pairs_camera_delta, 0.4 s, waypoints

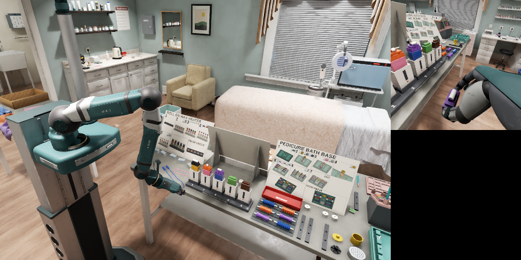R -86 314 1183, 27 51 82, 85 26 -45, 25, tips 16 20 124, 15 74 125, 6 45 63. Base. Camera 958, 1 -89 -46

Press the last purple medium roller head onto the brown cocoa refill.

position x=+162 y=-37 z=+3 rotation rx=+0.0 ry=-0.6 rz=+0.3 grip=-15 thumb thumb_x=+2 thumb_y=+25 thumb_z=-7 index index_x=+3 index_y=-26 index_z=-7 middle middle_x=+0 middle_y=+0 middle_z=+0 | base forward=+0 left=+0 turn_left=+0.0
